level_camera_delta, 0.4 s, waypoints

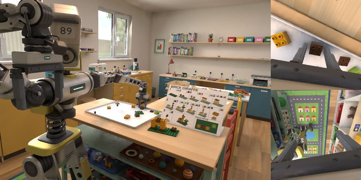R -238 131 459, 0 100 0, -33 0 -94, 110. L 80 488 1555, 3 100 7, 92 0 -39, 48. Base. Camera 514, 1 21 98, 100 -4 0

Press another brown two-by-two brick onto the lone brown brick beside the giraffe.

R500500499 L500502500500500500460 B500500500
